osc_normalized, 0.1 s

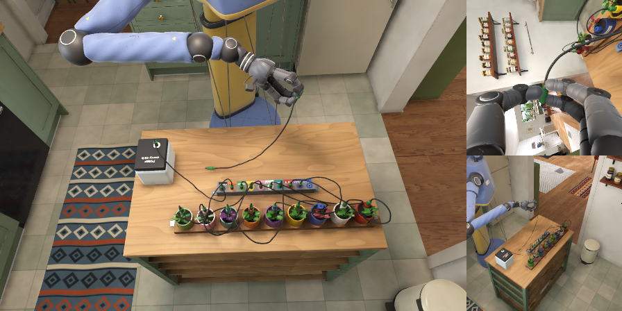R 740 -254 1319, 86 42 -27, -31 2 -95, 3, tips 0 -14 158, 15 10 160, -15 13 160. Base. Camera 1198 -736 2071, -45 23 -87, 52 85 -4

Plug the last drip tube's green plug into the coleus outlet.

[0.062, 0.100, -0.105, -0.006, -0.002, -0.022, 1.00, 0.000, 0.000, 0.000, 0.000, 0.000, 0.000, 0.000, 0.000, 0.000, 0.000, 0.000, 0.000]
